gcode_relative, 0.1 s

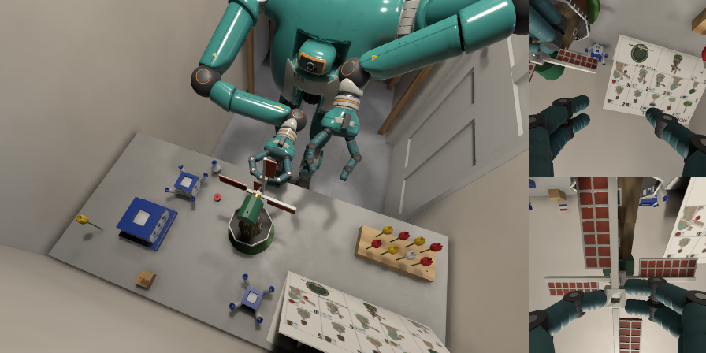R 557 -23 207, 100 -8 1, 8 100 -3, 17, tips 0 -20 129, 12 15 130, -12 14 130. L 513 124 289, 86 7 -51, -15 98 -12, 63, tips 0 41 145, 12 -40 147, -12 -40 147. Base. Camera 850 64 832, -44 -13 -89, -34 94 3

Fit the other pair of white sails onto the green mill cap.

T1 G91 G1 X3.8 Y0.1 Z0.3 A-0.1 B0.3 C-0.4 S1.8
T1 M100 (middle) 0.0 -1.6 -0.7
T2 G91 G1 X0.0 Y0.0 Z0.0 A0.0 B0.0 C0.0 S64.2
